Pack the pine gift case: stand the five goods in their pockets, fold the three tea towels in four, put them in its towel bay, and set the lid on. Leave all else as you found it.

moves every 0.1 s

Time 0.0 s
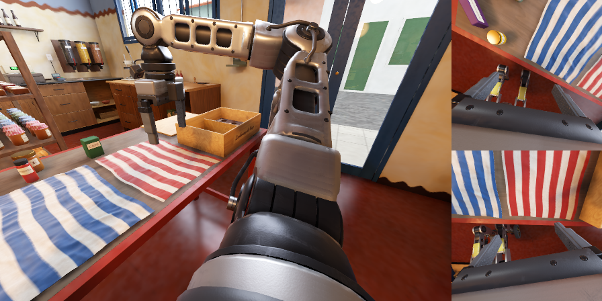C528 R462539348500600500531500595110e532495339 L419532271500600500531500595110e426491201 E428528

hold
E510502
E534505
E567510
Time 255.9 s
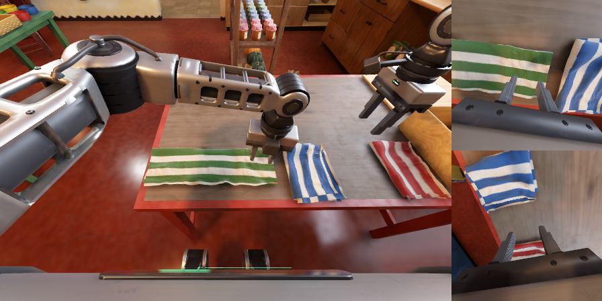C555 R590576326500600496499504600049e621514263 L524601314494600500599506487041e456532306 E500554

L522506500500489500497
L517508500500491500497
L513509500501493500500
L509511501501496500500
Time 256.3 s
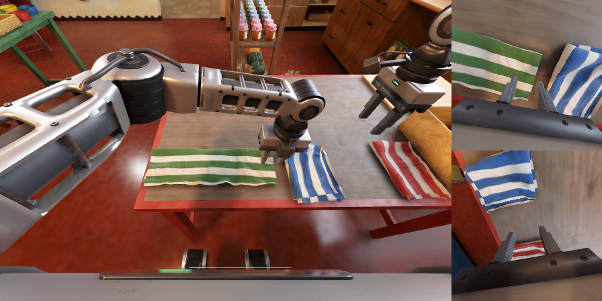C555 R590576326500600496499504600049e621514263 L531604314494600500600506499038e464535304 E500554

L505512501500498500500e508503497
L502511501
L501510500
L500509500
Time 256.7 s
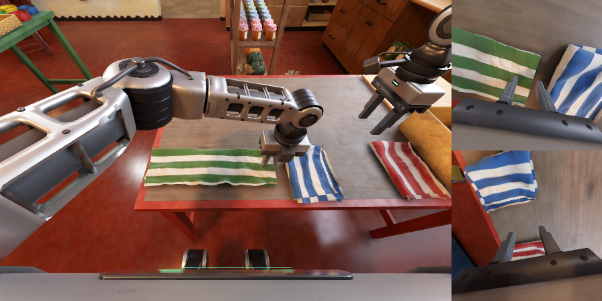C555 R590577326500600496499504600049e621514263 L532609315494600500600506500038e467537303 E500554

L500507500
L500505500
L500503500
L500502500
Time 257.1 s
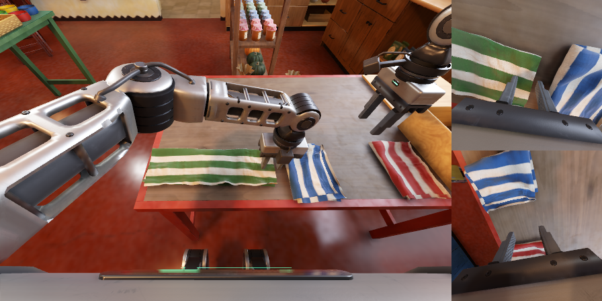C555 R590577326500600496499504600049e621514263 L532611315494600500600506500038e467538302 E500554

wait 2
L500501500
L500502500500500500495
L499502500
L497502500500500501495
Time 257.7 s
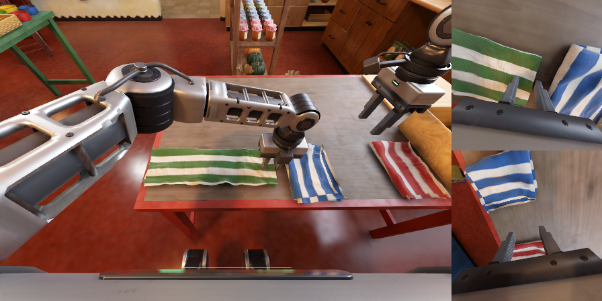C555 R590577326500600496499504600049e621514263 L532611315494600500600506500033e467539303 E500554

L496502500
L496502500500500501493
L495502500
L496501500500500500495
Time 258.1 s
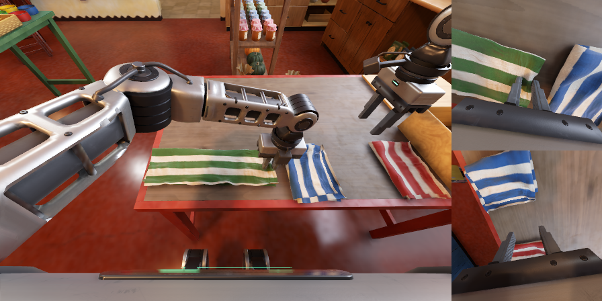C555 R590577326500600496499504600049e621514263 L531611315494600500600506500017e466538303 E500554

L496501500
L497502500500500500495
L496502500
L496502500500500500496
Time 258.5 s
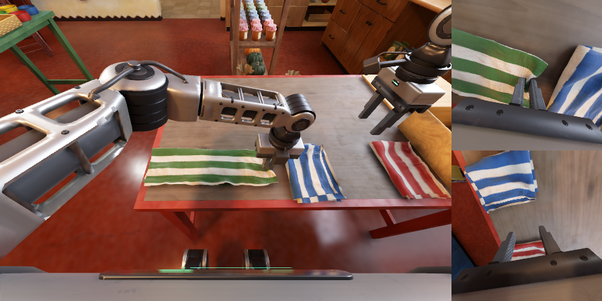C555 R590577326500600496499504600049e621514263 L530611315494600500600506500006e464538303 E500554

L495502501
L494502501500500500497
L495502500
hold
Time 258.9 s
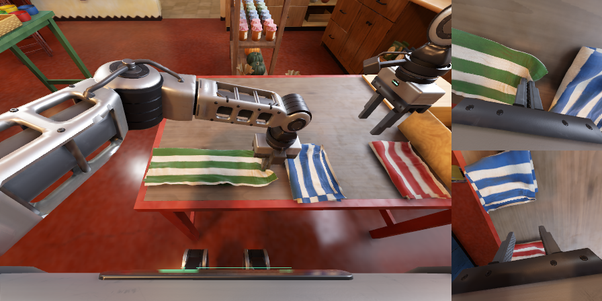C555 R590577326500600496499504600049e621514263 L528611315494600501600506500003e462538304 E500554

hold
hold
L498502500499500501504
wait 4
L499501500
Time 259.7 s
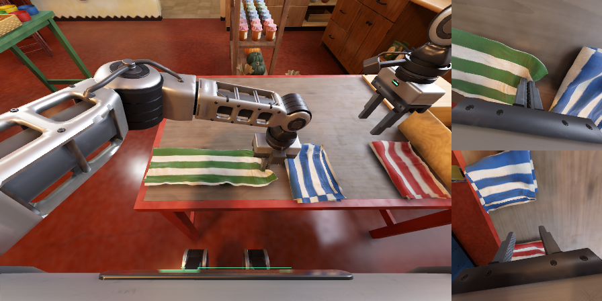C555 R590576326500600496499504600049e621514263 L528611315494600500600506500004e462538304 E500554

L497498500500500500500
L495494501500500499500
L494490501
L494486500500500498500
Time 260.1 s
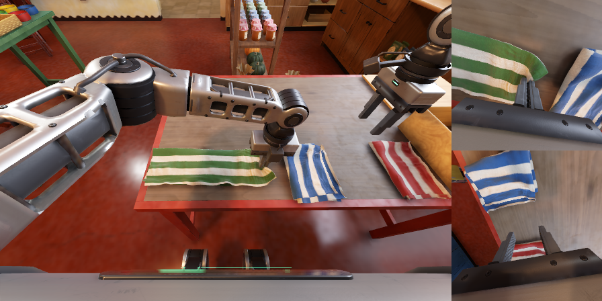C555 R590576326500600496499504600049e621514263 L526609315495600500600505500003e460537305 E500554

L492483499
L489481500500500498500
L488481500500500498500
L486481500500500498500e481486504
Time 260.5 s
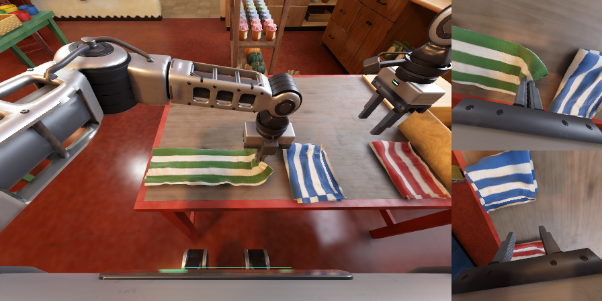C555 R590576326500600496499504600049e621514263 L521600314498600500600502500003e452533307 E500554

L485480500500500498500
L482479500499500497500
L480479501499500497500
L479480501500500497500
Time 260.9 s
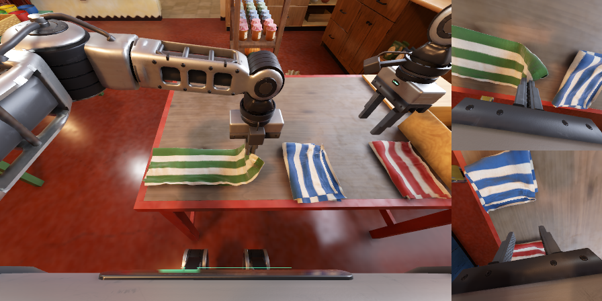C555 R590576326500600496499504600049e621514263 L513590315503600500600497500003e442527308 E500554

L479480500500500497500
L478480500500500497500
L477482500500500496500
L476484500500500496500
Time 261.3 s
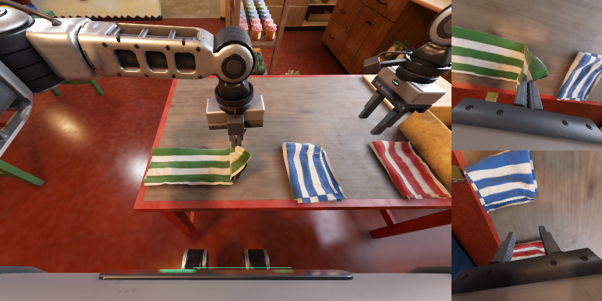C555 R590576326500600496499504600049e621514263 L503582315509600501600491500003e428524307 E500554

L475485501499500496500
L475486501499500496500e470494491
L476488500500500496500e469493489
L479490500500500497500
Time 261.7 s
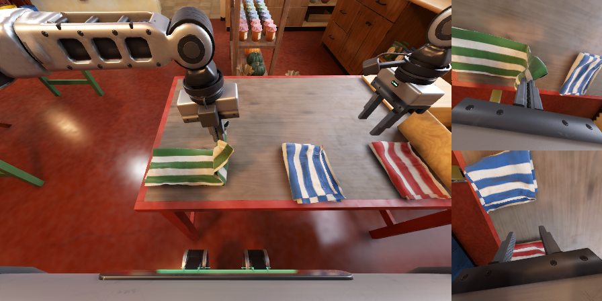C555 R590577326500600496499504600049e621514263 L494577315514599500599486500003e415522302 E500554

L483492500500500498500
L489494500500500498500
L493497500
hold
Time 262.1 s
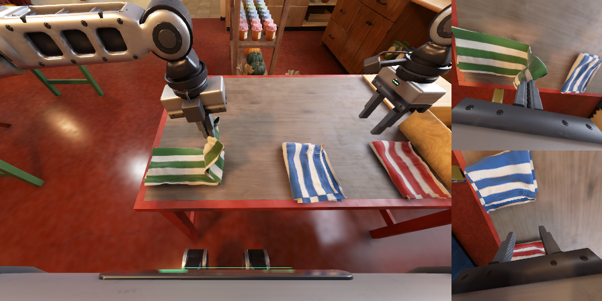C555 R590576326500600496499504600049e621514263 L488574315517599500599483500003e408521299 E500554

hold
L500500500
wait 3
L500500500500500499500
L498501500500500498500
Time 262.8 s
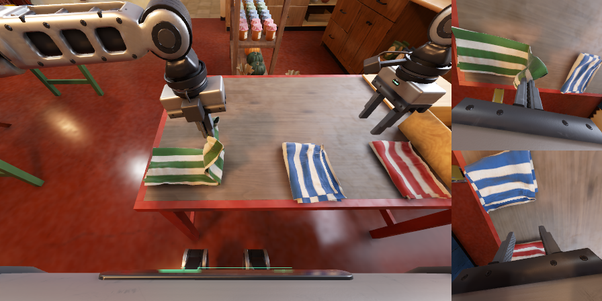C555 R590576326500600496499504600049e621514263 L488574315517598500598483500003e408521299 E500554

L495503500500500497500
L490505501500500496500
L486507501500500494500
L482509500500500491500
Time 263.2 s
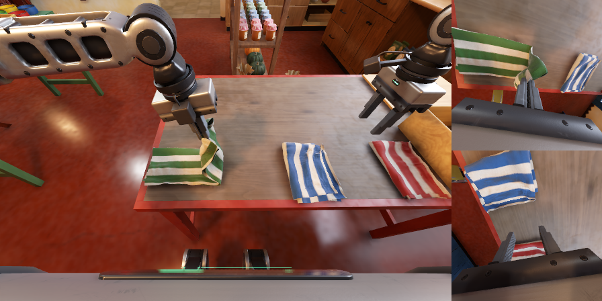C555 R590576326500600496499504600049e621514263 L484576315524597500597476500003e401524296 E500554

L479511500500500489500
L477512500500500489500
L476513500500500488500
L476514500500500488500
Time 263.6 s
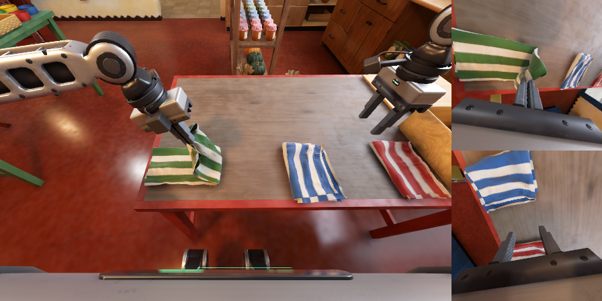C555 R590576326500600496499504600049e621514263 L474581315540592500592460500003e387530283 E500554

L476515500500500488500
L477517500500500489500
L477518501500500489500
L478518501500500489500
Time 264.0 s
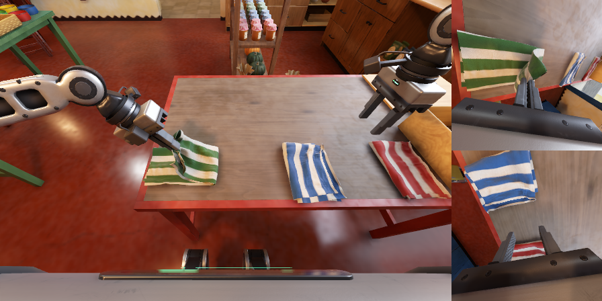C555 R590576326500600496499504600049e621514263 L464588315555583500583445500003e378535270 E500554

L478518501500500489500
L479518500500500489500
L480518500500500489500
L482516500500500490500
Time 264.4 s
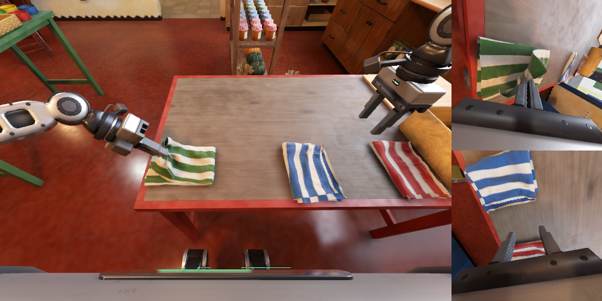C555 R590576326500600496499504600049e621514263 L454596315568573500573432501003e374538260 E500554

L483515501500500491500
L485514501501500491500
L486513500501500491500
L488511500500500493500
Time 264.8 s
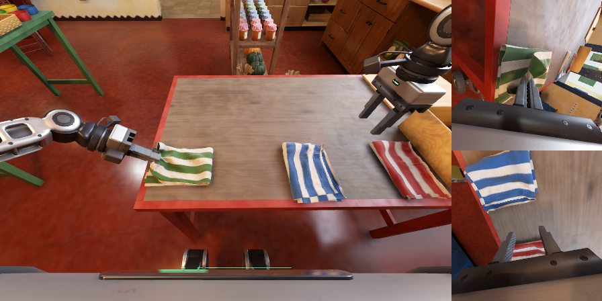C555 R590576326500600496499504600049e621514263 L447602315578563501563422500003e373540256 E500554

L491509500500501494500
L495506500500501496500
L496504500500500498500
hold
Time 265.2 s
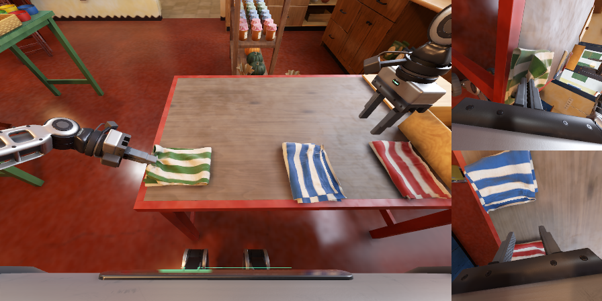C555 R590576326500600496499504600049e621514263 L444605316582558501558418500003e373542256 E500554

hold
hold
L497500500500500499510
L494499500500500499521
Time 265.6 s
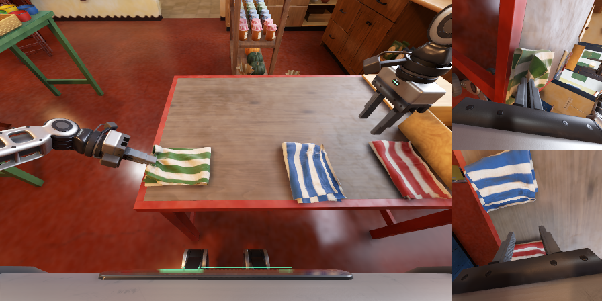C555 R590576326500600496499504600049e621514263 L444605315582557501557418500003e373542256 E500554

L491499500e499495500
L490499500
L489500500
L489500499
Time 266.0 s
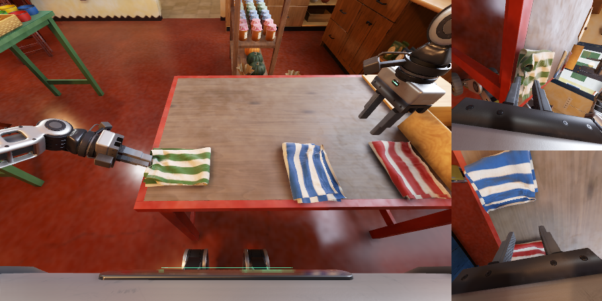C555 R590577326500600496499504600049e621514263 L439605315582557501557418500024e372541255 E500554

L491499500
L493499500
L495499500500500501500
L496498500500500502500
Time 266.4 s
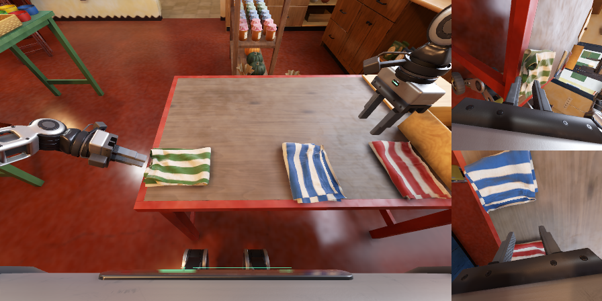C555 R590577326500600496499504600049e621514263 L436605315582558501558418500024e372540254 E500554

L497495500500500504500
L496493500500500505500
L494491500500500507500
L493489500500500508500
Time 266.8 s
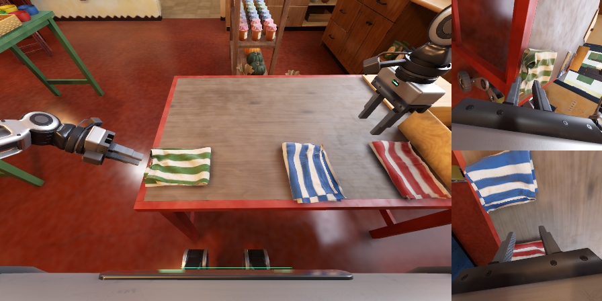C555 R590577326500600496499504600049e621514263 L434602315577564501564423500024e371537252 E500554

L494489500500500509500
L495489500500500510503
L499489500500500511500
L504490500500500511500
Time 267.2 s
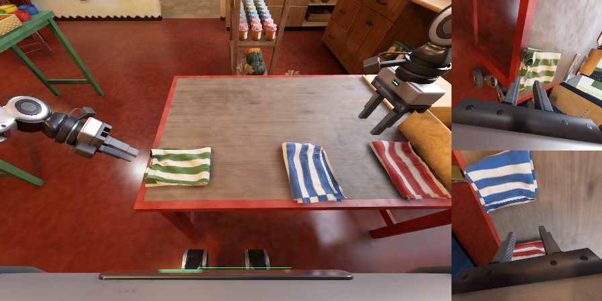C555 R590576326500600496499504600049e621514263 L432597315567575501575433500027e370534251 E500554

L509491500499500512500
L513492500499500513505
L516493500500500513500
L517494500500500513504
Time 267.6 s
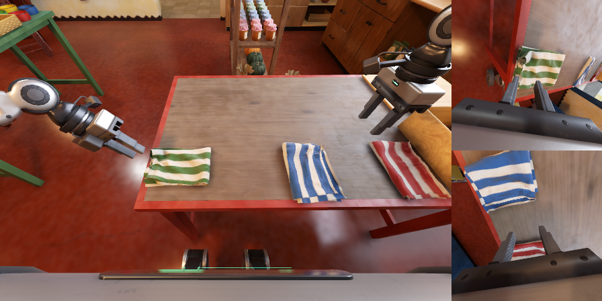C555 R590577326500600496499504600049e621514263 L437594315551586500586449501032e371533255 E500554

L517493500500500513500
L517493500500500514503
L517493500500500514500
L517493500500500513503
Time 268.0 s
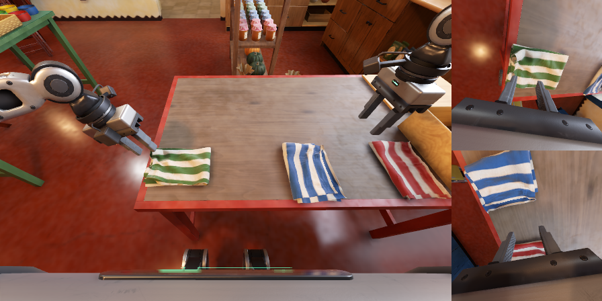C555 R590576326500600496499504600049e621514263 L445591315532595500595468501039e375534265 E500554

L516492500500500512500e515495528
L514493500500500512500
L512494500500500510500
L510495500499500508503
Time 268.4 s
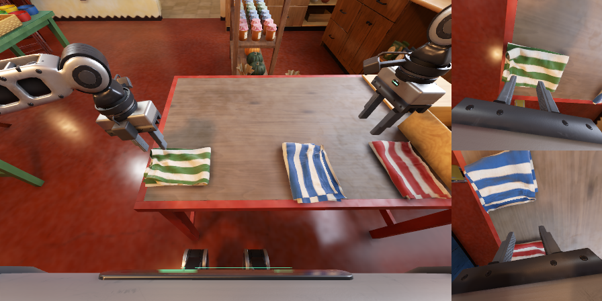C555 R590576326500600496499504600049e621514263 L451587315515599501599485501042e382532277 E500554

L507496500499500506500
L505498500500500504500
hold
hold
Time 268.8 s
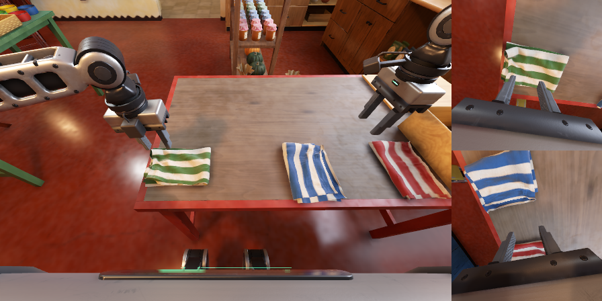C555 R590576326500600496499504600049e621514263 L453586315508600500600492501045e385532281 E500554

hold
R498502501 L502501500
R495504501 L505502500500500501500
R492506502 L508504500500500502500
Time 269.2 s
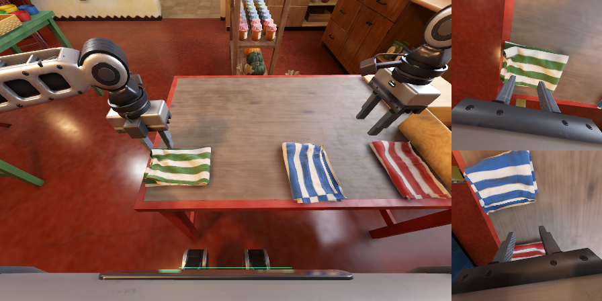C555 R589578326500600496499504600049e621514264 L455587316507600500600492501045e386532282 E500554

R488509503 L511505500500500502500
R484512504499500500500 L515507499500500503500
R480515504498500500500 L518509499500500503500
R478517505 L521510500500500504500
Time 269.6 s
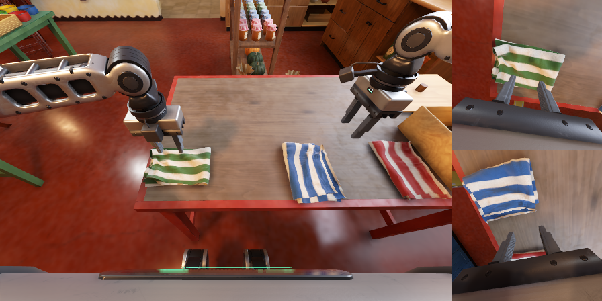C555 R581583328500600494499506600049e618514269 L462590315503600500600497501045e392533288 E500554

R476518506499500500500 L522510500500500504500
R475519506499500500500 L524511499500500504500
R474519505498500500500e485499521 L524511500500500505500
R475519505 L523510500500500505500
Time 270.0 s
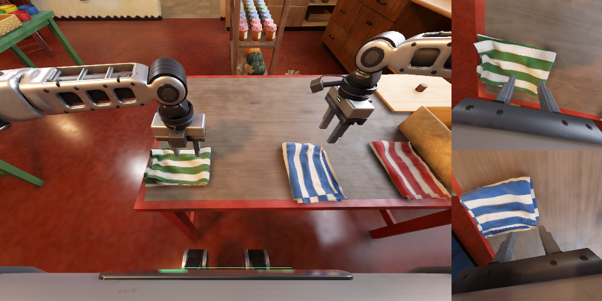C555 R570592330500600492499508600049e612514278 L472595315496600500600504501045e403536296 E500554

R476518506499500500500 L521511499500500504500
R479518505 L519512499500500503500
R482518504499500501500 L516512500500500503500
R487517503 L513513500e516503506
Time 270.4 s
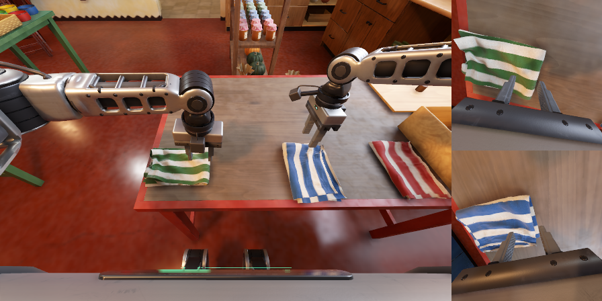C555 R561600332500600490499510600049e605517286 L480600315490600500600510501045e414539301 E500554

R491517502 L509514499500500501500
R495516501500500500500 L505513500
R497514500 L503513500
R499512500 L501512500
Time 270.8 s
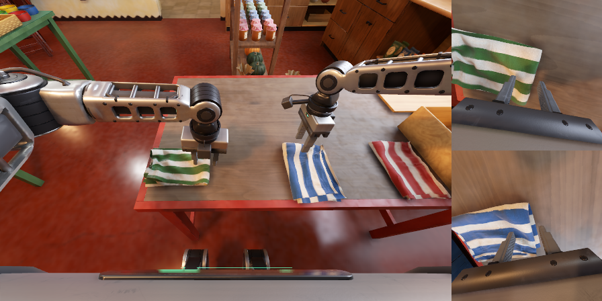C555 R559606332500599490499510599049e603521289 L482606315490599500599510501045e417541302 E500554

R500511500 L500511500500500501500
R500509500 L500509500
R500507500 L500507500
R500505500 L500505500
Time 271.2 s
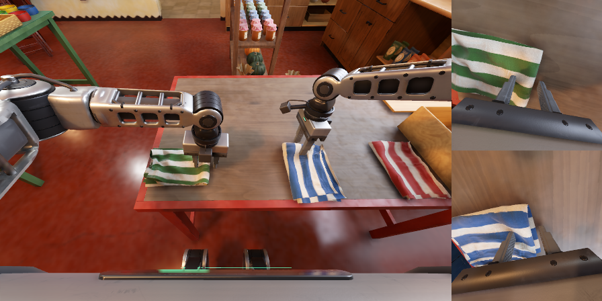C555 R559610332500599490499510599049e602523290 L482610315489599500599511501045e418543302 E500554

R500503500 L500504500
R500502500
L500501500
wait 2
R500501500
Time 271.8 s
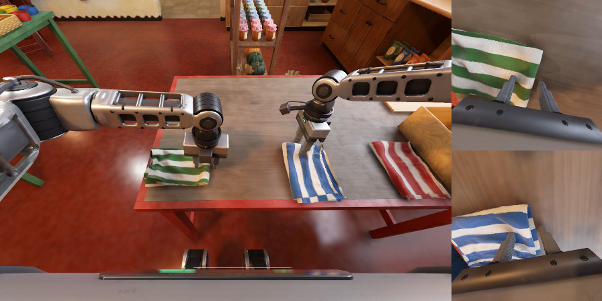C555 R559611333500600490499510600049e602523290 L482611315489599500599511501045e418544301 E500554

R500501500499500500494 L500501500500500500496
R500501499 L499501500
R500501498499500500495 L497501500500500501495
R500501497499500500500 L496501500500500502500
